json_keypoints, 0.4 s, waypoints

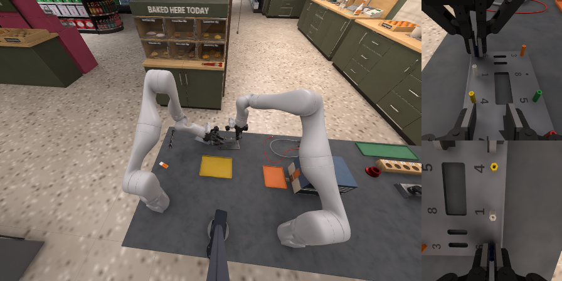R 594 -27 35, 0 0 -100, 97 26 0, 5. L 543 85 28, 19 -81 -56, -98 -22 -1, 34. Camera -87 17 820, 61 14 -78, 22 -98 0
{"right": {"points": [593.2, -26.9, 155.2, 581.8, -30.7, 35.1, 605.6, -24.3, 35.2]}, "left": {"points": [520.9, 181.5, 95.3, 517.1, 78.6, 28.1, 569.7, 90.6, 28.5]}}

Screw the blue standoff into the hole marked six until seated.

{"right": {"points": [592.8, -25.2, 156.2, 583.6, -28.2, 36.1, 602.9, -23.0, 36.2]}, "left": {"points": [518.3, 183.0, 85.1, 514.5, 81.7, 15.5, 566.5, 93.8, 15.7]}}
